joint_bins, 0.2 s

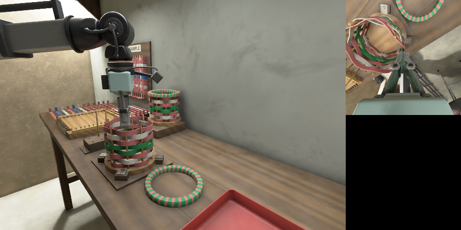R joints 41 95 122 122 0 -95 -5, 580 -461 173, 0 0 -100, -59 -81 0, 0. Torso joints 649. Base. Camera 364 -893 327, 65 71 -28, 74 -67 0

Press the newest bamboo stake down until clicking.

128 126 128 128 128 130 128 0 128 128 128 128
